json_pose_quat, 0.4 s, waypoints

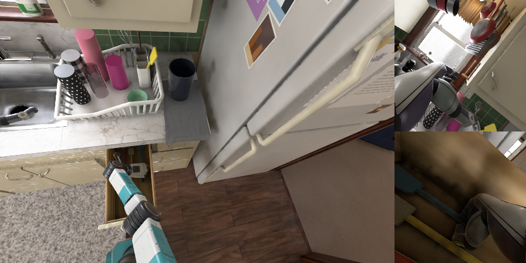R 498 -106 -5, 9 -2 -100, 0 -100 2, 5, tips 16 31 103, 18 65 104, 6 36 87, -9 31 78, -18 32 70. L 555 125 650, 70 -71 -7, -70 -67 -25, 93, tips 15 10 122, 21 -103 119, 4 -105 123, -13 -106 119, -28 -101 98. Camera 226 -192 1064, 40 -24 -89, -19 -97 18
{"right": {"position": [0.498, -0.106, -0.005], "rotation": [0.009, 0.999, 0.001, 0.043], "gripper": 0.005, "thumb": [0.016, 0.031, 0.103], "index": [0.018, 0.065, 0.104], "middle": [0.006, 0.036, 0.087], "ring": [-0.009, 0.031, 0.078], "little": [-0.018, 0.032, 0.070]}, "left": {"position": [0.555, 0.125, 0.650], "rotation": [0.182, 0.634, -0.364, 0.657], "gripper": 0.093, "thumb": [0.015, 0.010, 0.122], "index": [0.021, -0.103, 0.119], "middle": [0.004, -0.105, 0.123], "ring": [-0.013, -0.106, 0.119], "little": [-0.028, -0.101, 0.098]}}

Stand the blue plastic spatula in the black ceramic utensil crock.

{"right": {"position": [0.497, -0.106, -0.008], "rotation": [0.009, 0.999, 0.001, 0.042], "gripper": 0.000, "thumb": [0.017, 0.035, 0.104], "index": [0.018, 0.059, 0.104], "ring": [-0.009, 0.031, 0.077], "little": [-0.017, 0.032, 0.071]}, "left": {"position": [0.556, 0.125, 0.649]}}
